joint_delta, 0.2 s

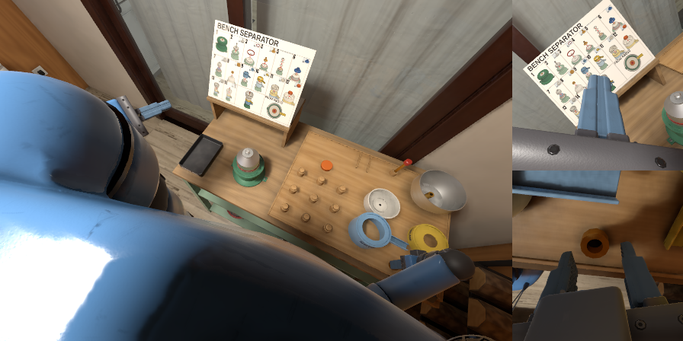R joints 41 -2 99 0 -97 -59, 340 -440 57, 0 0 -100, 31 -95 0, 48. L joints 82 5 142 94 -107 103, 322 410 484, 92 -33 -21, -38 -63 -67, 0. Torso joints 717. Base. Camera 86 28 882, 40 20 -90, 45 -89 0

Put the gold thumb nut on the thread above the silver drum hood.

R495500492500508533500 L499500499499500499501 B500500500
